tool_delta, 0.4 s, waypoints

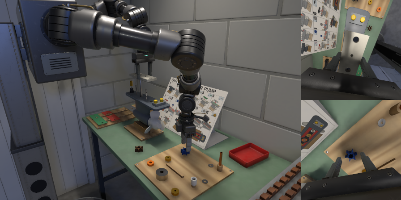R 146 515 814, 0 100 0, 16 0 -99, 58. L -39 235 1034, 0 100 0, -83 0 -56, 58. Base. Camera 560, -1 34 94, 100 3 0

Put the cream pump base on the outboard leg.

R500500500 L501501508500500499490 B500500500
